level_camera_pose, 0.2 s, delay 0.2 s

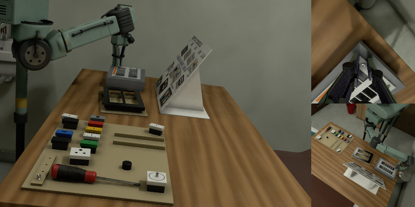R -130 386 1860, 0 100 0, 70 0 72, 16. Base. Camera 454, 4 29 96, 99 -14 0
R467597715500600500570500572016 B500500500

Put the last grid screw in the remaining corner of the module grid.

R468588712
